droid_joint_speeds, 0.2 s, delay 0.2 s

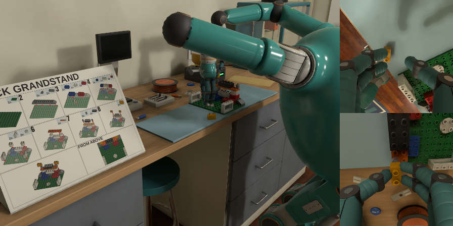R joints 132 47 -89 91 109 -84 -19, 513 -34 132, 0 0 -100, 1 100 0, 10, tips 0 -15 145, 12 13 146, -12 13 146. L joints 129 80 -94 131 -78 76 42, 395 190 88, 1 0 -100, 83 -55 1, 25, tips 0 21 145, 12 -20 146, -12 -21 147. Torso joints 378. Base. Camera -319 1129 494, 65 -67 -37, -72 -70 0

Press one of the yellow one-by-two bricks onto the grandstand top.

[-0.02, 0.00, -0.01, -0.01, -0.02, 0.01, -0.02, 1.00, 0.000, 0.000, 0.000, 0.000, 0.000, 0.000, 0.000, 0.000, 0.000, 0.00, 0.00, 0.00, 0.00, 0.00, 0.00, 0.00, 0.80, 0.000, 0.000, 0.000, 0.000, 0.000, 0.000, 0.000, 0.000, 0.000, 0.000, 0.000, 0.000, 0.00]
